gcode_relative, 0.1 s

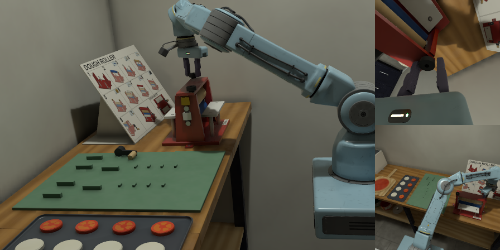R 576 -324 184, 0 0 -100, 87 -50 0, 35. Base. Camera 189 1203 469, 25 -93 -29, -97 -23 -11

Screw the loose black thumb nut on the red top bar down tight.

G91 G1 X0.4 Y3.5 Z-0.1 A0.1 B-0.1 C12.3 S35.3
